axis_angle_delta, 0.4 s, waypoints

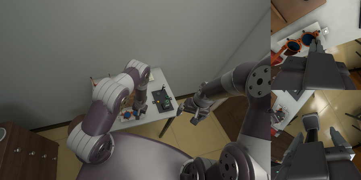R 328 -163 312, 0 0 -100, 0 -100 0, 94. L 386 102 39, 1 0 -100, -9 -100 0, 6. Base. Camera 5 19 934, 53 16 -83, 29 -96 0

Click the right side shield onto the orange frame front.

right position: 0.3 0.0 0.0; rotation: -0.40 0.91 0.01 0.1
left position: 0.0 0.0 -0.1; rotation: 0.13 0.99 -0.08 0.6; gripper: 1.6
base: 0.0 0.0 0.0
